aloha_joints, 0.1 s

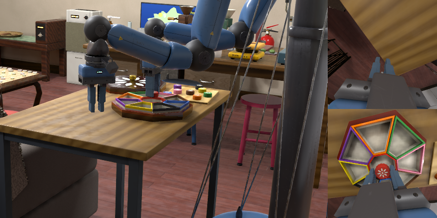R joints -52 20 79 0 -100 36, 375 164 70, 0 0 -100, 28 -96 0, 42. L joints 58 5 105 0 -110 -86, 280 540 100, 0 0 -100, -47 -88 0, 16. Torso joints 681. Base. Camera -706 1531 480, 58 -77 -26, -79 -61 5
[1.020, 0.093, 1.834, 0.002, -1.928, -1.510, 0.17, -0.909, 0.357, 1.377, 0.001, -1.737, 0.627, 0.45, 0.681, 0.000, 0.000, 0.000]

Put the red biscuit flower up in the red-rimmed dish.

[1.019, 0.093, 1.834, 0.002, -1.928, -1.510, 0.17, -0.907, 0.356, 1.368, 0.001, -1.727, 0.625, 0.44, 0.681, 0.000, 0.000, 0.000]
